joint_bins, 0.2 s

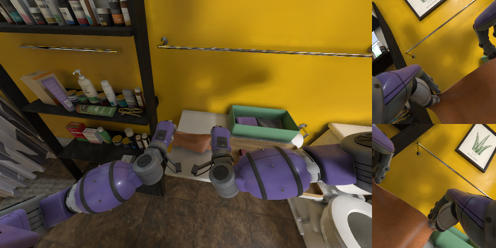R joints 103 29 -120 119 -20 -95 116, 532 -51 128, 71 0 -71, 71 1 71, 2, tips 15 34 125, 23 50 126, 6 52 124, -10 43 55. L joints 44 42 -51 123 -38 -61 77, 531 130 128, 71 0 -71, -71 0 -71, 0, tips 15 -36 125, 24 -51 126, 5 -51 124, -10 -43 56. Torso joints 409. Base. Head 9 45. Camera 174 13 533, 70 11 -70, 16 -99 0

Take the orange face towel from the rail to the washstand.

114 127 126 124 114 123 129 1 128 128 128 128 128 128 128 128 128 128 128 128 118 129 123 125 112 130 140 0 128 128 128 128 128 128 128 128 128 128 128 128 129 128 128 128 128 128
